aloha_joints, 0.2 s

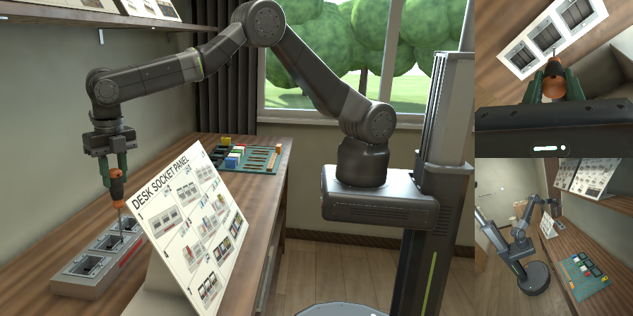R joints -34 61 42 0 77 -113, 669 339 222, 0 0 -100, -54 -84 0, 31. Torso joints 520. Base. Camera 216 1050 541, 20 -93 -32, -98 -21 0
[-0.602, 1.059, 0.734, 0.001, 1.342, -1.973, 0.28, 0.520, 0.000, 0.000, 0.000]

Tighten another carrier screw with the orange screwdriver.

[-0.602, 1.063, 0.731, -0.002, 1.343, -1.474, 0.19, 0.520, 0.000, 0.000, 0.000]
